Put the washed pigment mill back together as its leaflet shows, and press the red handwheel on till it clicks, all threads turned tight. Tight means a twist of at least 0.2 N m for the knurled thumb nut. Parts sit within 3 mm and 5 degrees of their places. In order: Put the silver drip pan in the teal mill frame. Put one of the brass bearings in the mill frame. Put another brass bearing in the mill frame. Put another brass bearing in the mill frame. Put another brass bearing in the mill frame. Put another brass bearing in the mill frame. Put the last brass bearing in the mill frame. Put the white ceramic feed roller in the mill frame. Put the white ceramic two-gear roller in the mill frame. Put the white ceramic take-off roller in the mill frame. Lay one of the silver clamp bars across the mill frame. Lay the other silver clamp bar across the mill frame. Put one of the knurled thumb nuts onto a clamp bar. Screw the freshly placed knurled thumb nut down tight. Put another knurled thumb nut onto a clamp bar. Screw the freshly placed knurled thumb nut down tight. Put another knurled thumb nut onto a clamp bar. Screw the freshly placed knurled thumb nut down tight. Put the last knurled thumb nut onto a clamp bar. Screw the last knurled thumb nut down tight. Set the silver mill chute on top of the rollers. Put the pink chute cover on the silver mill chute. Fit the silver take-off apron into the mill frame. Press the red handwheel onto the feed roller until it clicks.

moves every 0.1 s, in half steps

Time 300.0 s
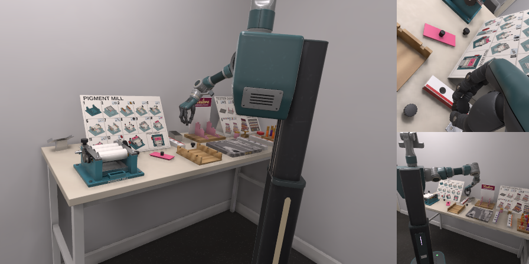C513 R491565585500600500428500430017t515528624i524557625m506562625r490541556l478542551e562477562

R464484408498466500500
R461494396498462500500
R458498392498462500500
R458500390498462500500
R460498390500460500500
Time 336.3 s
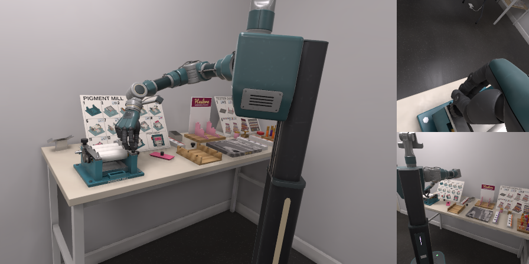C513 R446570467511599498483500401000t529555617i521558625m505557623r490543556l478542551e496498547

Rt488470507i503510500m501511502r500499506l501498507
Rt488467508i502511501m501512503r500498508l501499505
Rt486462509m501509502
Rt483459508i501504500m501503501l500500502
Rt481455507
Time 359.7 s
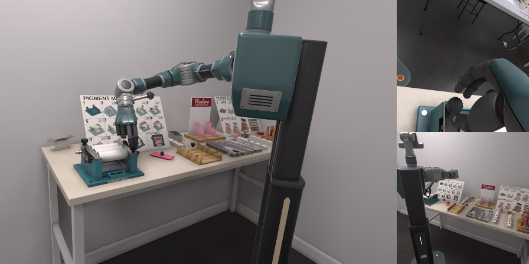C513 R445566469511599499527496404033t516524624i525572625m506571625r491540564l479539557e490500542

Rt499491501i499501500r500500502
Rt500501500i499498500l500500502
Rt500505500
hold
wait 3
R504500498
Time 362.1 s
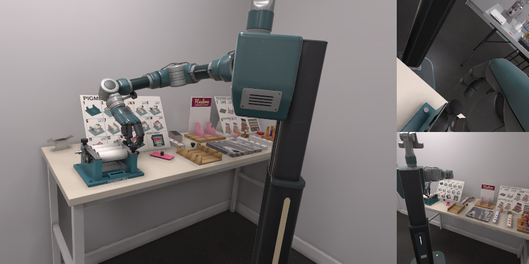C513 R446566469512599498578490439035t515522624i524571625m506572625r491540566l478539559e479503530

R498518496t500502500i500499500m500499500
R498520500t500508498i500496499m500497499r500501499l501500499e495504493
R502518500t500498500i500501500m500501500r500500501l501500500
R502512500
R504508498r500500501
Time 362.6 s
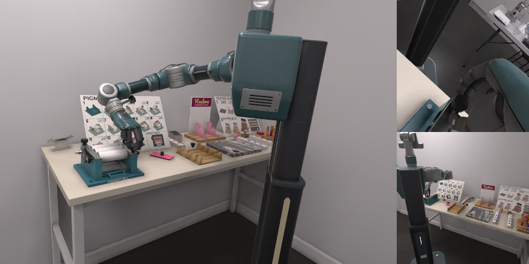C513 R445571470512599499580490441031t515524624i524570625m506570625r490540566l479539559e478504528

hold
R502500498
Rt500502500i500498500m500498500
Rt500504500i500495500m500495500
hold
Rt500504500i500495500m500495500
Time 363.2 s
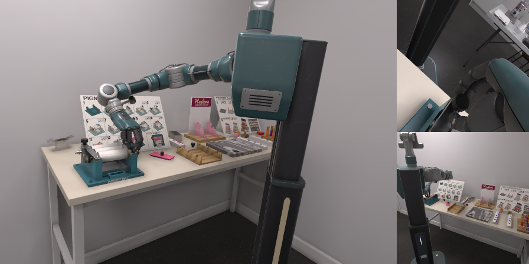C513 R445571470512599499580490441027t515526624i524567625m506568625r490540566l479539559e478504528

Rt500503500i500498500m500501500
Rt500503500i500501500m500501500
Rt500503501i500501500
Rt499503500
Rt499504500
Rt500506498i499496499m500497499r500500499
Rt502519494i498489497m500490497r500500497l500500498
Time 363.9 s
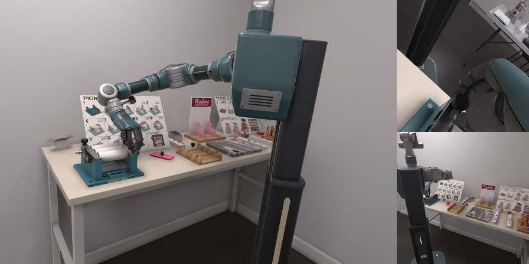C513 R445571470512599499580490441020t515531624i524566625m506567625r490540566l479539559e478504528

Rt504531487i498483495m500484494
R504498498500504500500t504534484i498482493m499483492r500500497l500500497
R504498498502526500500t504534484i498482494r500500497
R504498498506550501500m499484493r500500497l501501498
R503498496508564501500r500500497l501501498e536494544
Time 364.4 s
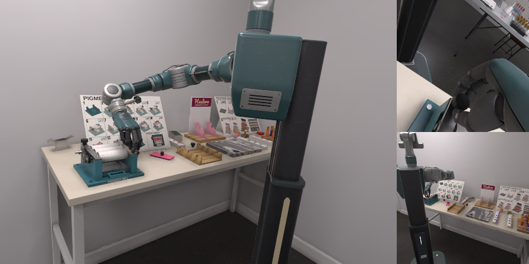C513 R445571470511599499564492424016t512533624i525563625m505565624r490540561l479540556e481504532

R503498496508564501500r500500497l501501498
R501498494504542500500t510534484l500500498
Ri496486495m500483493r500501497l500500498
Rt515534484l500500498
hold
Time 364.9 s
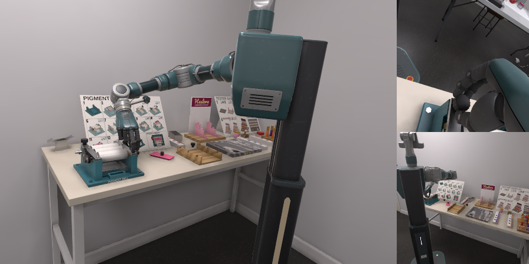C513 R446571470512599499544494410015t508533623i525561625m506566625r490541557l479540552e486503538

R499498494500504502500
R499500494502516502500t516535483i496486494m499482492r499501499l500501499
R499500494502528500500
R499498494502522500500
Rt519535483r500501499
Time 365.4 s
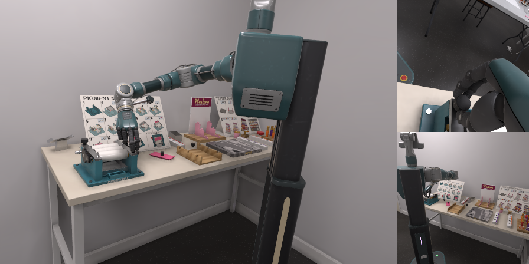C513 R446571470512599499532495405014t507534623i525560624m507566625r490542556l478541551e489503540

hold
Rt521535482r500501499
R497498494500506502500
R497498492502518502500t523536482e507492509
R497498492504530501500e514486516
R497498494502524500500
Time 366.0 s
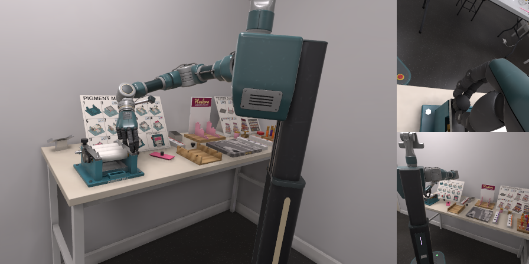C513 R446571470512599499522497403015t508533623i525561624m507566625r490543556l478541551e490502542

hold
hold
Rt516528488i497489496m498486494
Rt507510498i499496499m499495499
Rt500499500i500501500m500501500
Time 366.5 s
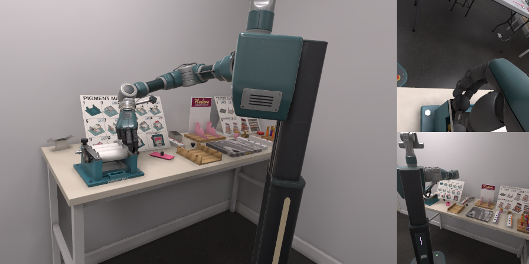C513 R446571470512599498518496402015t508533623i526561625m506566625r490543556l478541551e491501543

Rt500499500
Rt500499500i499502500m501503500
R502500498t500499499i499501499m501503500
Rt502494500i500505500m500506500r500499501l500499501
Rt505490500i499509500m500506500r500497503l500499504
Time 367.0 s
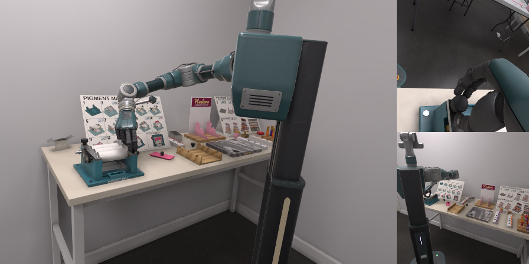C513 R445571469512599498517496402024t508528623i525565624m507570625r490542556l478541551e491501543

Rt506492501m499504501r500498506l500499503
Rt505497500i499503500m499500500l501499506
Rm499498500r500500503
Ri500499501m500498500r500500502l501499504
Rr500500502l500500502
Rr500500502
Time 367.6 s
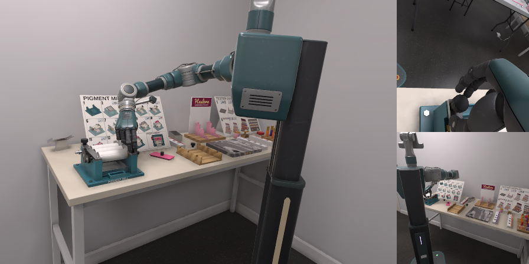C513 R446571469512599498517496402034t514522624i524571626m506572625r490540563l479539559e491501543

Rt501500501r500500502l500500501
R502496498r500500502
R502488498r500500502
R502476498
R502462500
R504452503502500502500
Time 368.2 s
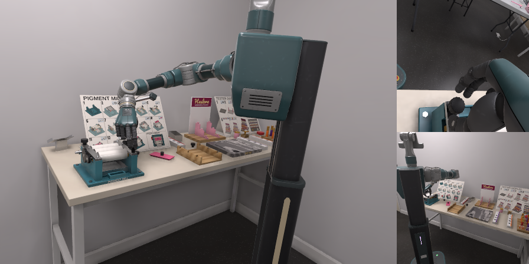C513 R446566469512599498517496402034t515522625i524571626m506572625r490540566l478539560e492500544

R510452519
R521458536
R531472559
R542482575500500502500e568486546
R547492589e576484547
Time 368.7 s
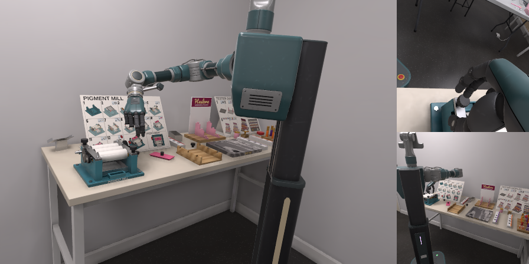C513 R451557481510599499517497402034t515522625i524571626m506572625r490540566l478539560e502495552

R552498594500500502500e584490544
R552500596500500502500e588492539
R553498598500500502500
R551500599500500502500
R553500598500500502500
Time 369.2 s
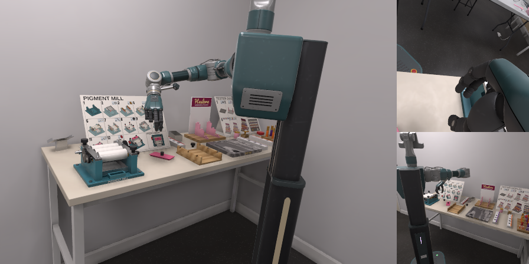C513 R463557504508600499517497401034t515522625i524571626m506572625r490540566l478539560e525493562

R552498596502500502500
R552498596502500502500
R552500596
R553500598500500502500
R553498598500500504500
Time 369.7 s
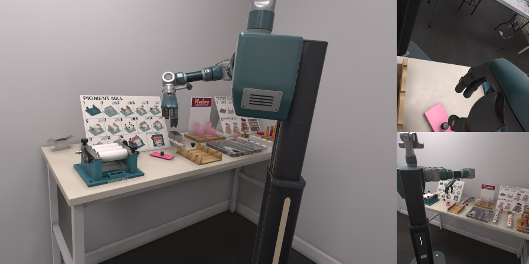C513 R476557530506600499517498401034t515522625i524571626m506572625r490540566l478539560e544490564

R552498596
R552498596502498502500
R550498597502498502500
R553498598502500502500
R552500596500500502500
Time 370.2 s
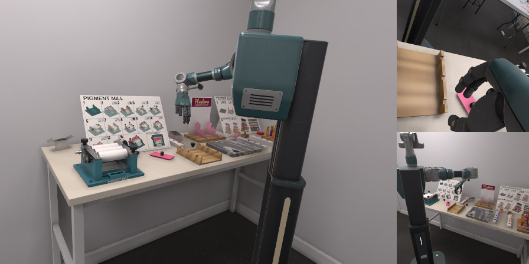C513 R489557556502600500518499402034t515522625i524571626m506572625r490540566l478539560e556488564

R550504593500500502500
R545510583502500502500
R536528566502500502500
R528546547
R517568526
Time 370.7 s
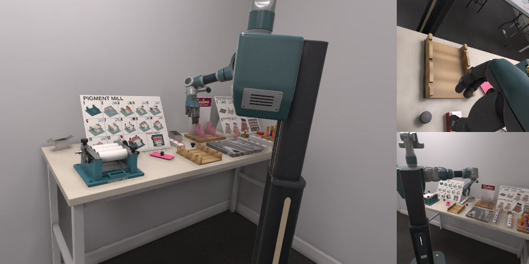C513 R500562578500600499517499401034t515522625i524571626m506572625r490540566l478539560e557488564

R509584511
R504588501
R502582498
R502564498
R502546498
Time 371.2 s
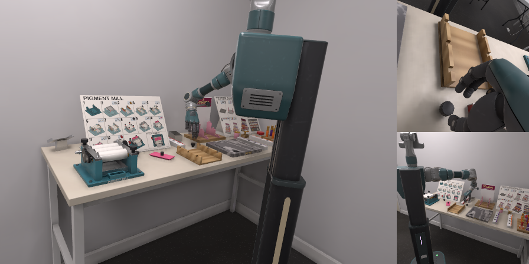C513 R502584581500600500517500401034t515522625i524571626m506572625r490540566l478539560e548493564

R504522498
R503506496
hold
hold
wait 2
R500498496
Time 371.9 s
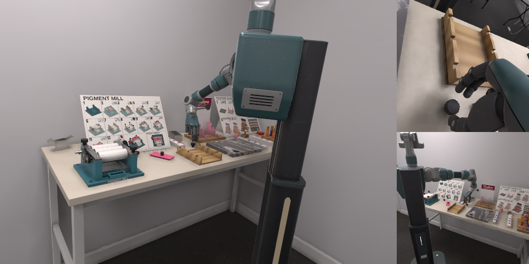C513 R502587581500600500517500401034t515522625i524571626m506572625r490540566l478539560e546494564

hold
hold
hold
R500504496
R499510494500498502500
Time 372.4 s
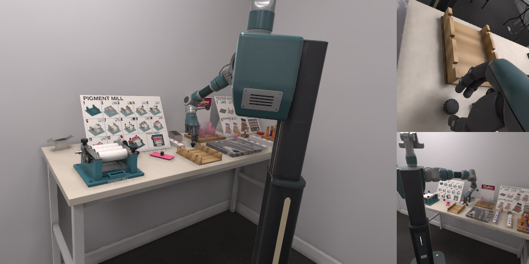C513 R501588580500600500517500401034t515522625i524571626m506572625r490540566l478539560e546494564

R501516496
R504518498
R502520498
R501520496
R501516496
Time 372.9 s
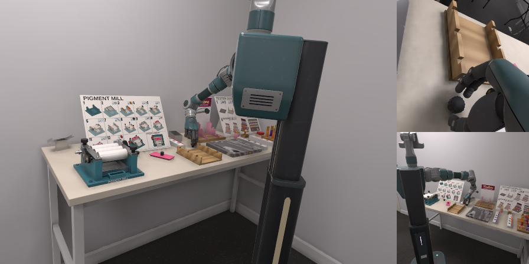C513 R501593580499600500518500402034t515522625i524571626m506572625r490540566l478539560e543496564

R502508498
R502502498
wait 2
Rt500506500i500493500m500495500
hold
Rt500506500i500493500m500495500
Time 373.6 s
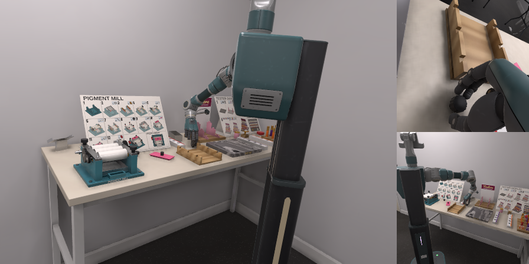C513 R501594580499600500518500402026t515526625i524566626m506568625r490540566l478539560e543497564

Rt500506500i500493500m500495500
Rt500505500i500493500m500495500
Rt500500499i499498500m500495500
Rt500504499i499496499m500499500
Rt501511497i498493498m500497498r500500499l500500499
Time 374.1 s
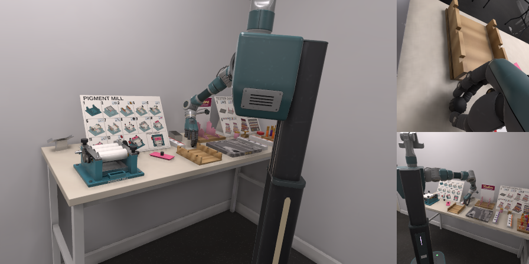C513 R501594580499600500518500402020t515527625i524562626m506563626r490540566l478539560e543497564

Rt502518495i499491497m500495497r500500497l501500497
Rt502521493i498489496m499492496
Rt502520494r500500497
Ri498489496r500500497l501500498
Rl501500498
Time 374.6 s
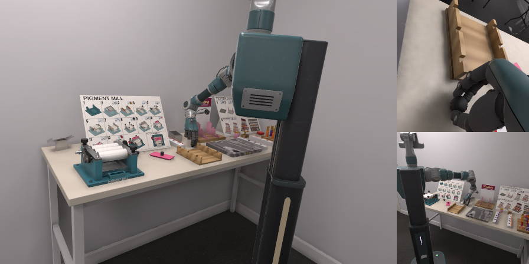C513 R501594580499600500518500402017t514530624i524561626m506563625r490540563l479539557e543497564

Rt503514496i498491497m500495498r500500497l500500498
Rr500500497l500500498
R502490498l500500498
R502474498r500501497l500501498
R502450498
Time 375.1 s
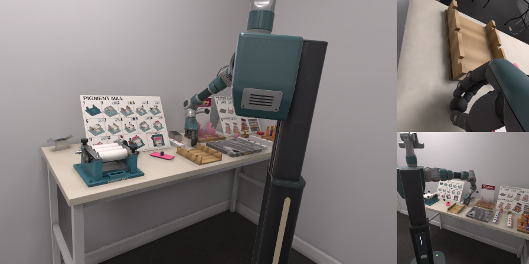C513 R501592580500600500518500402018t515529624i524562626m506563625r490540558l479540553e544496564

R502428498
R500414496r499501499l500501499
R500406496
R494410487t502515496r500501499l500501499
R487422473500498498500t502516496i499490497r500502499
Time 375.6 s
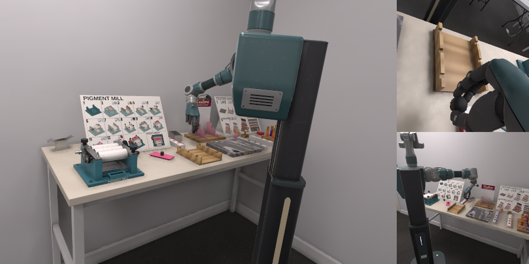C513 R501571579499600500518500402018t515529624i524562626m506563625r490541557l478541552e554489564

R472442453500494498500t502518495i498489497m500494498
R459464433500492500500
R449484416500492500500
R444494406500490500500
R441498400498490500500
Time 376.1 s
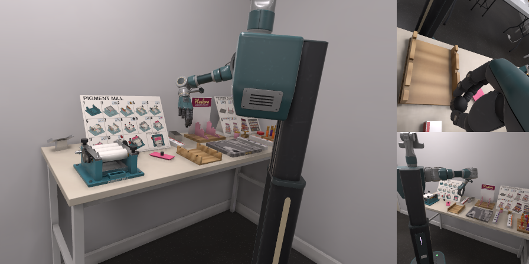C513 R490562562500600501525501403017t514530624i524562626m506563625r490543556l478542551e553489564

R441500400498490500500
R441500400500490500500
R441500400500488502500
R441498399498488502500e433516496
R443498400498488502500e429512493
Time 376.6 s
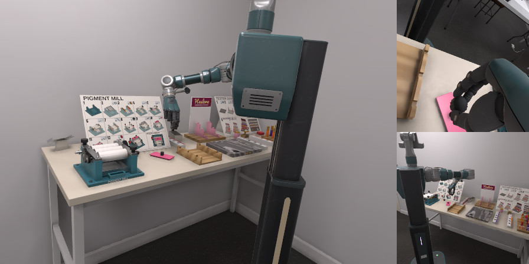C513 R475563537500600500534500406017t514530624i524562626m506563625r490543556l478542551e539493564

R441498400500490500500
R443500400500490500500
R443500400500490500500
R443498400500490502500
R441498400500490502500e413512466
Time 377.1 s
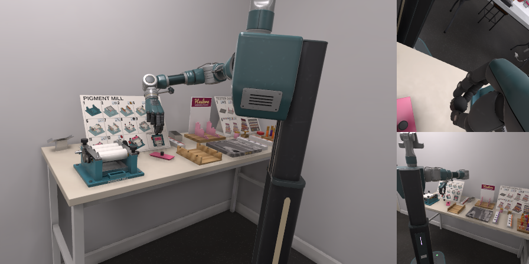C513 R459562511500600501543500410017t514530624i524562626m506563625r490543556l478542551e518498559

R441500400498488502500
R441500400498488500500
R443500400500490500500
R443498400500490502500e414510438
R443498400500488502500e417506432
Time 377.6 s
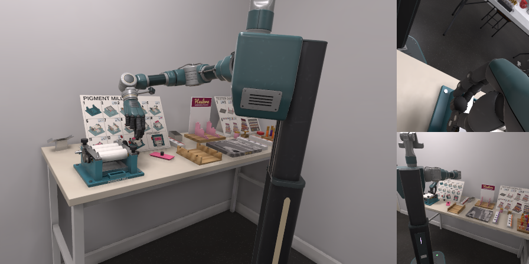C513 R443563486501600500552500415017t514530624i524562626m506563625r490543556l478542551e494501546

R443498400500488502500e418508424
R443500400500490500500e423508417
R443500400500490502500
R443498402500490502500
R450502409500490502500
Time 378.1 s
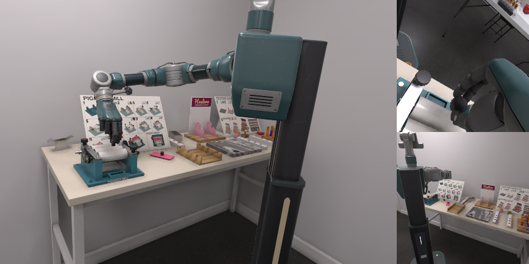C513 R428563461500600500560500420017t514530624i524562626m506563625r490543556l478542551e475503523

R458510425500492500500
R471514445500494502500
R482516466498496502500
R492512483e491500475
Re494500487
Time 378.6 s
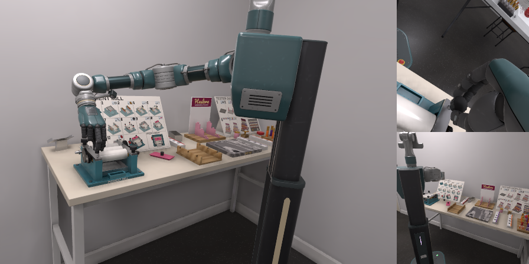C513 R420566448500600500564500423017t514530624i524562626m506563625r490543556l478542551e468506508

R502500498
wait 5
R502500500
hold
hold
hold
R505500495504500500500
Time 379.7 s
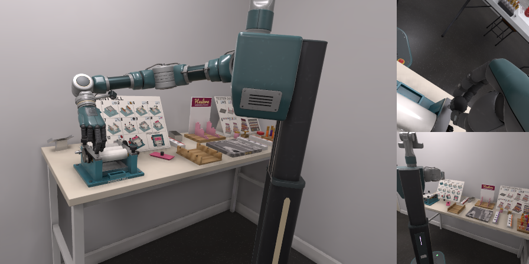C513 R420566448500600500564500423017t514530624i524562626m506563625r490543556l478542551e468506508

R507502493506500499500
R505502493
R503504496502500500500
R502506498
R504506498
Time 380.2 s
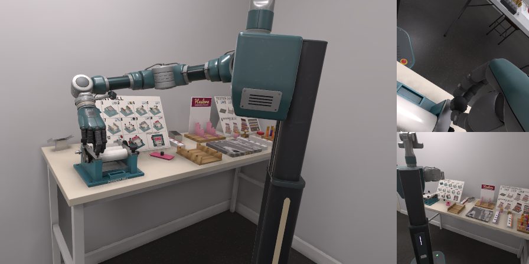C513 R421567448501600502564501423017t514530624i524562626m506563625r490543556l478542551e467506507

R502506498
R502506498
R502508498i498488496
R503506496500506500500
R503504496502538502500t502519494m500494498
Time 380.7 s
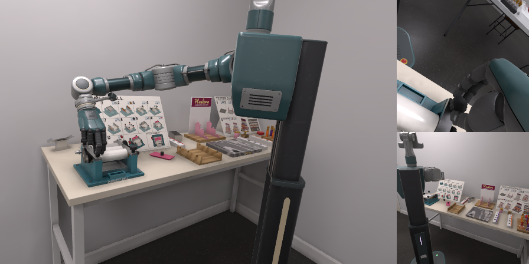C513 R421569448501600502564501423017t515529625i524561626m506562625r490543556l478542551e468507507

R501504496502574502500e528500567
R502504498500592504500
R502504498500594504500e538486578
R502504498500590504500
R502504498500586504500
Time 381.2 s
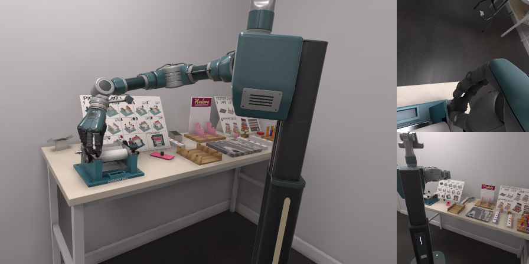C513 R421569448501600503503503400017t514529625i524560626m506562625r490543556l478542551e476504524

R502504498500580504500
R502504500500574504500e511460525
R502504498500568502500
R502502498500562502500
R502502498500542502500
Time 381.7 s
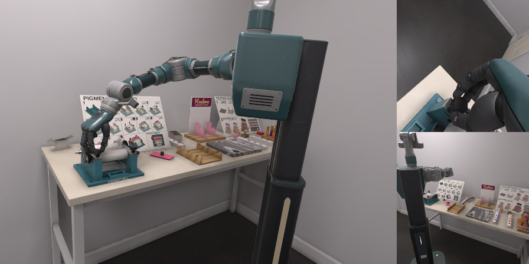C513 R421569447501600502437502422017t513529625i524560626m506562625r490543556l478542551e478496530

Rt505520494
hold
R502502500502502500500
hold
hold
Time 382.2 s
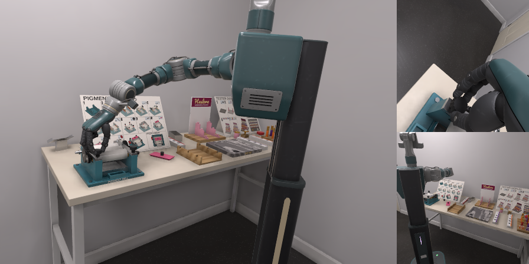C513 R421569447501600503431502428017t514529625i524560626m506562625r490543556l478542551e478496530

Rt504516495i498492497m500496498
Rt501506499i499497499m500498500
Rt500499500i500501500m500501500
Rt500499500i500501500m500501500
Rt500498500i500502500m500502500
Rt500498500i500502500m500503500
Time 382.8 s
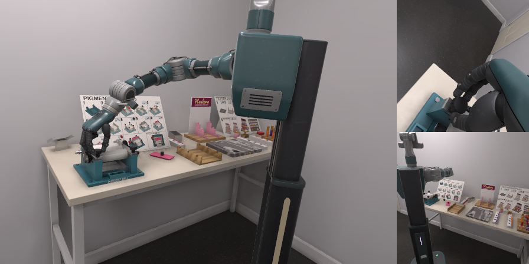C513 R420569447501600503431502428021t514527625i524562626m506563625r490543556l478542551e478496530

Rt500495500i500506500m500505500r500500501l500500501
R504500498t501497499i500508499m500505500r500498504
Rt501499499i500506499r500499503l501498505
Rt501501500i500502500r500498506l500499503
Rr500499505l501497504
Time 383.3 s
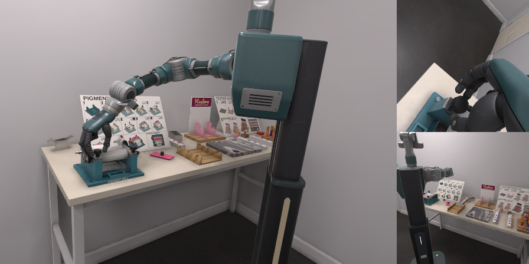C513 R421569448501600503430503428031t514524624i524570625m506569625r490541560l478540555e478496530

R498502496r500500504l501498503
R493506493r500500502l501499503
R497506476500496500500r500500502
R501502460500492500500r500500502
R488500451498488500500r500500502l500500501
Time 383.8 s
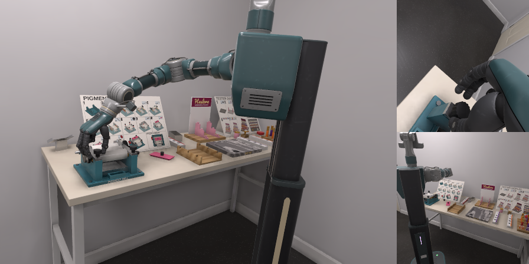C513 R420571444501600503432503426036t513518625i524569626m506569625r490540565l479539558e476497527

R468500454498488500500t503508499e472498457
R459500477500488502500t501513498
R459498507500488502500t496515498
R485500538500488500500t494508498
R512498549500488500500t496502499
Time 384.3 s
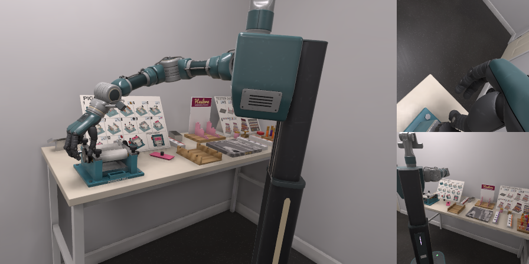C513 R412571441501600503441503420024t516530623i524569626m506569625r490540566l479539559e473497522

R537498538500488500500t497498500
R551500518500488500500t500492502
R544500484500488500500t502492502
R529500458500488498500t506493502
R503500443500488498500t507498501
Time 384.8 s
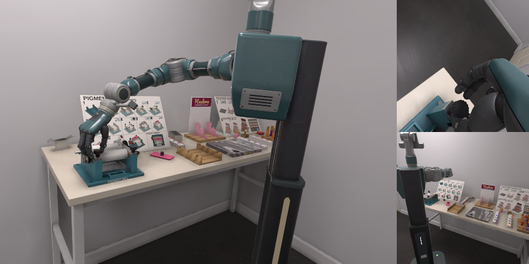C513 R420570445501600503449503414036t509518624i524569626m506569625r490540566l479539559e476497527

R481502446500488500500t509505500
R466502466500488500500t505513499
R459500495498488500500t498518499e489508479
R473500530500488500500t494512499e505506505
R498498551500488502500t492505499
